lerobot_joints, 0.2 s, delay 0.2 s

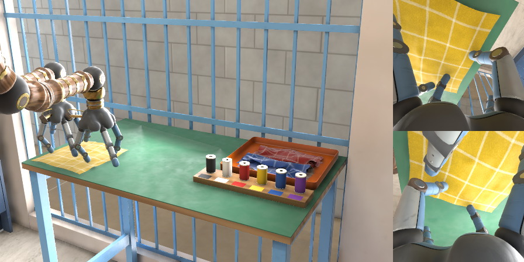R joints -39 37 35 57 -21 -88 37, 735 13 3, 0 0 -100, 89 -46 0, 74, tips 0 -47 179, 146 0 157, 0 46 179, -146 0 157. L joints -33 34 51 69 -26 -91 -41, 738 201 3, 1 0 -100, -89 46 -1, 74, tips 0 47 179, 146 0 158, 0 -47 179, -146 0 157. Torso joints 516. Base. Camera -390 -1065 618, 81 48 -33, 51 -86 -2
{"right_j1.pos": -38.8, "right_j2.pos": 37.2, "right_j3.pos": 35.1, "right_j4.pos": 56.5, "right_j5.pos": -20.5, "right_j6.pos": -88.2, "right_j7.pos": 37.4, "right_grip.pos": 38, "right_thumb_x.pos": 0.0, "right_thumb_y.pos": -47.0, "right_thumb_z.pos": 178.9, "right_index_x.pos": 146.0, "right_index_y.pos": 0.0, "right_index_z.pos": 157.2, "right_middle_x.pos": -0.4, "right_middle_y.pos": 46.3, "right_middle_z.pos": 179.3, "right_ring_x.pos": -146.2, "right_ring_y.pos": 0.0, "right_ring_z.pos": 157.3, "left_j1.pos": -33.0, "left_j2.pos": 33.9, "left_j3.pos": 51.2, "left_j4.pos": 68.6, "left_j5.pos": -25.6, "left_j6.pos": -90.7, "left_j7.pos": -41.2, "left_grip.pos": 38, "left_thumb_x.pos": 0.0, "left_thumb_y.pos": 46.9, "left_thumb_z.pos": 179.2, "left_index_x.pos": 145.7, "left_index_y.pos": -0.1, "left_index_z.pos": 157.9, "left_middle_x.pos": -0.1, "left_middle_y.pos": -46.7, "left_middle_z.pos": 178.8, "left_ring_x.pos": -146.2, "left_ring_y.pos": 0.1, "left_ring_z.pos": 157.1, "t1.pos": 516.2, "forward.pos": 0.0, "left.pos": 0.0, "turn_left.pos": 0.0}

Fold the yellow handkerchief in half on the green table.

{"right_j1.pos": -38.5, "right_j2.pos": 37.2, "right_j3.pos": 35.0, "right_j4.pos": 55.7, "right_j5.pos": -20.5, "right_j6.pos": -87.4, "right_j7.pos": 37.5, "right_grip.pos": 38, "right_thumb_x.pos": 0.0, "right_thumb_y.pos": -47.1, "right_thumb_z.pos": 178.9, "right_index_x.pos": 145.6, "right_index_y.pos": 0.0, "right_index_z.pos": 157.3, "right_middle_x.pos": -0.4, "right_middle_y.pos": 46.5, "right_middle_z.pos": 179.3, "right_ring_x.pos": -146.3, "right_ring_y.pos": 0.0, "right_ring_z.pos": 157.2, "left_j1.pos": -32.6, "left_j2.pos": 33.9, "left_j3.pos": 51.2, "left_j4.pos": 67.8, "left_j5.pos": -25.5, "left_j6.pos": -90.0, "left_j7.pos": -41.0, "left_grip.pos": 38, "left_thumb_x.pos": 0.0, "left_thumb_y.pos": 47.0, "left_thumb_z.pos": 179.1, "left_index_x.pos": 146.1, "left_index_y.pos": -0.2, "left_index_z.pos": 157.7, "left_middle_x.pos": -0.1, "left_middle_y.pos": -46.9, "left_middle_z.pos": 178.8, "left_ring_x.pos": -146.2, "left_ring_y.pos": 0.1, "left_ring_z.pos": 157.0, "t1.pos": 516.2, "forward.pos": 0.0, "left.pos": -0.1, "turn_left.pos": 0.0}
